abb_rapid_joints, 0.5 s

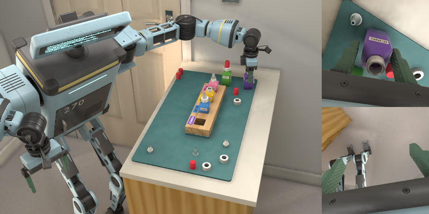R joints 9 126 25 128 117 -70 48, 384 -314 194, 0 0 -100, 0 -100 0, 110. L joints 97 87 -73 63 91 -85 22, 381 736 68, 0 0 -100, 72 -70 0, 54. Torso joints 380. Base. Camera 1263 -571 1074, -61 51 -60, 68 73 -6
T_ROB_R: MoveAbsJ [8.5,126.2,24.9,128.4,117.3,-69.8,47.9], vmax, fine, tool0;
T_ROB_R: g_MoveTo 110.0;
T_ROB_L: MoveAbsJ [97.3,87.3,-73.4,63.3,91.3,-84.8,21.6], vmax, fine, tool0;
T_ROB_L: g_MoveTo 53.8;
Set_torso [379.9];
Set_base [0.0,0.0,0.0];

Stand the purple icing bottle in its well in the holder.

T_ROB_L: MoveAbsJ [97.4,87.3,-73.3,63.4,91.2,-85.0,21.6], vmax, fine, tool0;
T_ROB_L: g_MoveTo 38.8;
